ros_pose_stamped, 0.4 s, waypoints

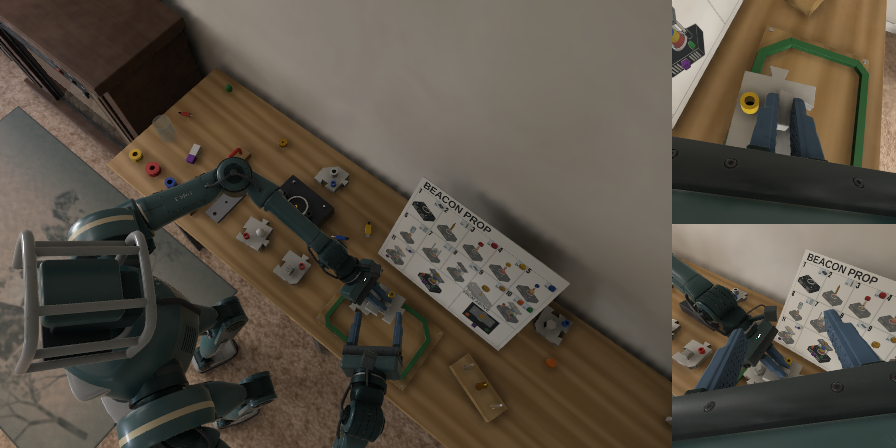R 511 -210 336, 56 77 -31, 82 -47 32, 76. L 584 -141 92, 40 -65 -65, -85 -52 0, 13. Base. Camera 354 -362 1324, 16 36 -92, 91 -43 -1
right_pose: {position: {x: 0.5115, y: -0.2096, z: 0.3358}, orientation: {x: -0.649, y: -0.483, z: -0.562, w: 0.174}}
right_gripper: {position: 0.0760}
left_pose: {position: {x: 0.5842, y: -0.1406, z: 0.0918}, orientation: {x: 0.792, y: -0.444, z: 0.366, w: 0.205}}
left_gripper: {position: 0.0130}
base: {forward: 0.0000, left: 0.0000, turn_left: 0.000}

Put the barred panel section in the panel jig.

right_pose: {position: {x: 0.5114, y: -0.2095, z: 0.3363}, orientation: {x: -0.649, y: -0.483, z: -0.562, w: 0.174}}
left_pose: {position: {x: 0.5859, y: -0.1587, z: 0.0722}, orientation: {x: 0.768, y: -0.481, z: 0.356, w: 0.228}}
left_gripper: {position: 0.0000}
base: {forward: -0.0001, left: -0.0001, turn_left: 0.000}
